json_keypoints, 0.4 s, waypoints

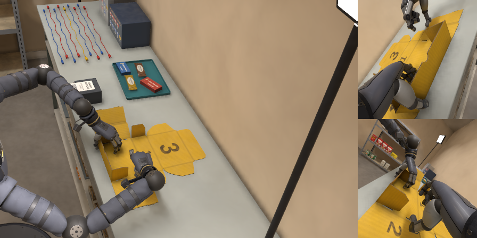R 594 -141 65, 1 50 -86, 0 86 50, 37, tips 15 11 113, 15 82 114, 6 43 74, -10 40 66, -22 39 59. L 529 38 16, 1 -1 -100, -82 58 -2, 69, tips 16 -3 125, 20 -88 125, 4 -86 124, -12 -82 122, -27 -84 109. Base. Camera 215 -1194 1260, 36 68 -64, 92 -39 10
{"right": {"points": [593.6, -201.3, 168.7, 594.2, -165.4, 50.7, 594.3, -116.4, 79.3], "thumb": [15.2, 11.2, 112.6], "index": [14.7, 82.3, 113.7], "middle": [5.9, 43.4, 74.1], "ring": [-9.8, 40.1, 66.4], "little": [-21.6, 39.5, 59.1]}, "left": {"points": [527.6, 39.0, 136.0, 492.7, 63.4, 15.3, 565.5, 12.2, 16.7], "thumb": [15.6, -3.1, 124.6], "index": [20.5, -87.8, 125.1], "middle": [3.6, -86.3, 124.4], "ring": [-12.5, -81.7, 121.7], "little": [-27.5, -84.3, 108.8]}, "base": [0.0, 0.0, 0.000]}

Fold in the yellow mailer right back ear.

{"right": {"points": [648.6, -205.3, 155.9, 649.9, -194.5, 33.1, 656.7, -141.2, 51.0], "thumb": [15.0, 11.0, 112.5], "index": [14.6, 82.5, 113.7], "middle": [5.8, 43.8, 73.9], "ring": [-9.9, 40.2, 65.7], "little": [-21.5, 39.5, 59.0]}, "left": {"points": [532.0, 36.9, 115.3, 490.6, 65.5, -2.1, 562.2, 15.0, -6.8], "thumb": [15.3, -3.8, 124.8], "index": [21.4, -87.2, 125.8], "middle": [4.0, -86.4, 125.0], "ring": [-12.5, -82.1, 121.7], "little": [-27.6, -84.7, 109.0]}}
